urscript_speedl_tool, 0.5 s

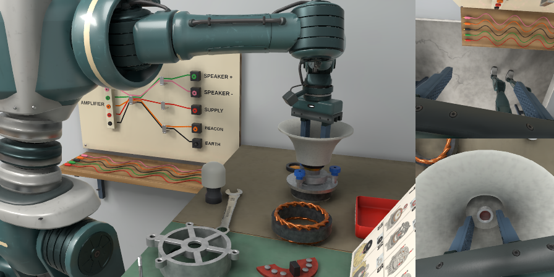R 253 353 1000, 0 100 0, -70 0 72, 40. L -448 230 1414, 0 100 0, 86 0 -51, 110. Base. Camera 481, 0 31 95, 100 2 0

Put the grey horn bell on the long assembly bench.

speedl(in_tool([0.000, 0.000, 0.015, 0.00, 0.01, 0.00]), a=5) # right
rq_move(107) # right
speedl(in_tool([0.000, 0.000, 0.000, 0.00, 0.00, 0.00]), a=5) # left
rq_move(0) # left
set_base([0.000, 0.000, 0.000])
